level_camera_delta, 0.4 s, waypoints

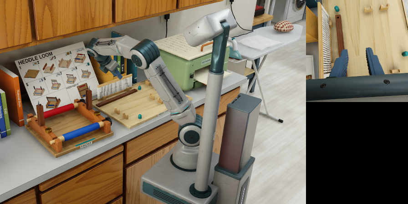R -142 826 1809, 43 80 42, 68 2 -73, 32. Base. Camera 1017, 2 47 88, 100 -5 0

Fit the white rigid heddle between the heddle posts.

R518539617500497502500 B500500500
